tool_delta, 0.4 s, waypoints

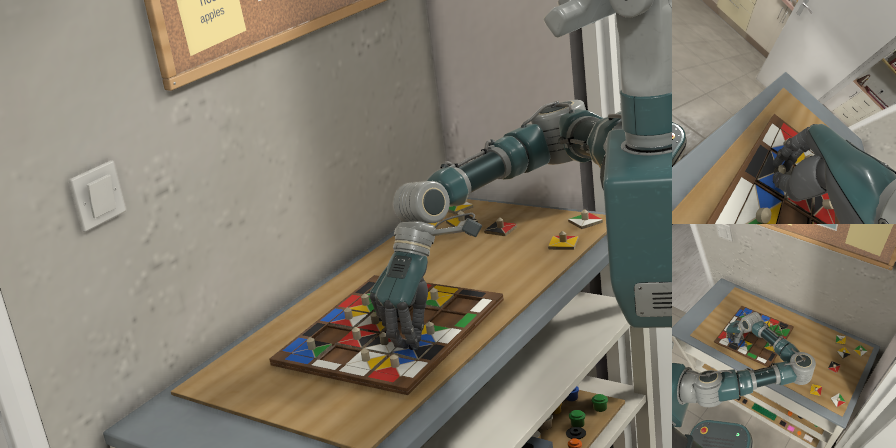R -8 818 1507, 0 100 -1, -57 -1 -82, 5, tips 15 36 124, 24 55 125, 6 57 125, -10 42 57, -21 41 52. Base. Camera 1691, -6 37 93, 99 16 0

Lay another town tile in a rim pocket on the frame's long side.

R498499502500500500502t500499500i500502500m500502500r500500500l500500500 B499500500
